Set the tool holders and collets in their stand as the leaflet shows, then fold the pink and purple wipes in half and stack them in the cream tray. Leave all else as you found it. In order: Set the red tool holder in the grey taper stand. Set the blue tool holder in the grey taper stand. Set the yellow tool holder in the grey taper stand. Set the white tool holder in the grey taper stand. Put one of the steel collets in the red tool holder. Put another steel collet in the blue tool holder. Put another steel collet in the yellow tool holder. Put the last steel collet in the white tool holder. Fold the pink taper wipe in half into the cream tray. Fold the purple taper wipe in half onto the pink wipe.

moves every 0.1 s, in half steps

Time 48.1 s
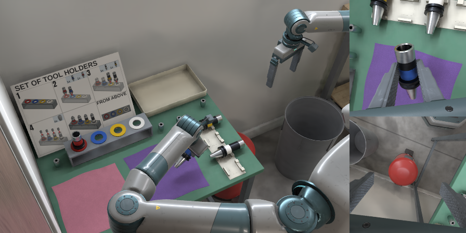C549 R611787547500600500423500436128e695732557 L518811478507592538573521435033e476746379

L371468504540474478500
L372468506540474478500
L371468504540474478500
L371468504538476477500
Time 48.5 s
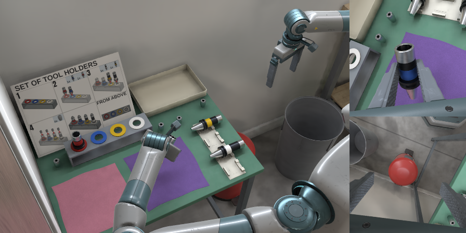C549 R611787547500600500423500436128e694732557 L497807479512580559585523452033e478751357

L371466504538476477500
L369466506538476477500
L369464506540474478500e513516460
L368464504540474478500
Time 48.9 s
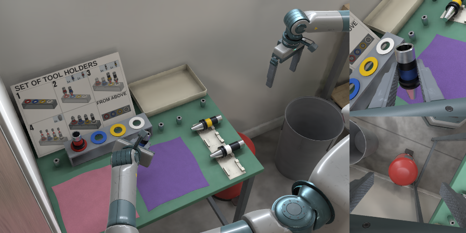C549 R611787547500600500423500436128e694732557 L475802480513563576593519468033e480755345

L368464504540474478500
L367466503538474477500
L367464503538474477500
L365464504538474477500
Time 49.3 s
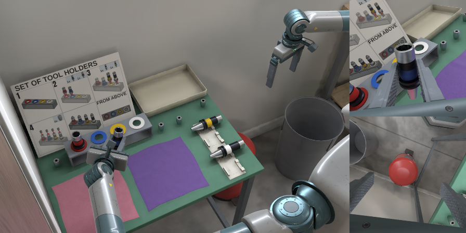C549 R611787547500600500423500436128e694732557 L453797481509543590598511485033e482760343

L370466510538474477500
L390476541534478481500
L416488574527482485500
L451500593
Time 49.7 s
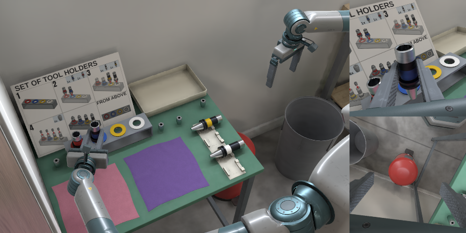C549 R610787547500600500423500436128e694732557 L434795488502526596600501497033e481769350

L480506592
L497500564
L505496533
L508492512503500500500
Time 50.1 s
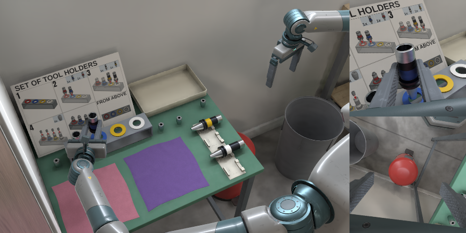C549 R611787547500600500423500436128e694732557 L432796498501525597600500499033e479773361

hold
L506494500
hold
L507506502
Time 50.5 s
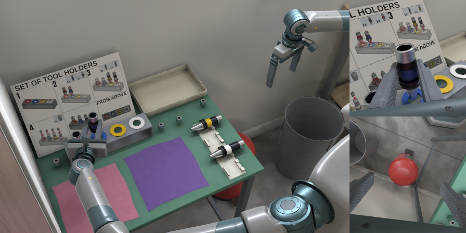C549 R611787547500600500423500436128e694732557 L432796498501524597600500499033e479773362

L510524505
L511544506
L510560505e507536517
L507564502
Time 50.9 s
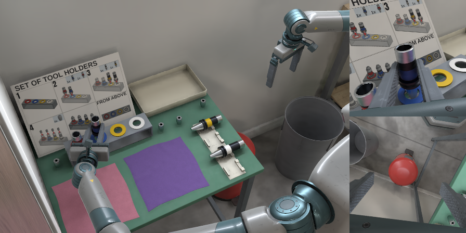C549 R611787547500600500423500436128e694732557 L433804499501524597600500499033e480777363

L504556499
L504538499
L503518500
hold
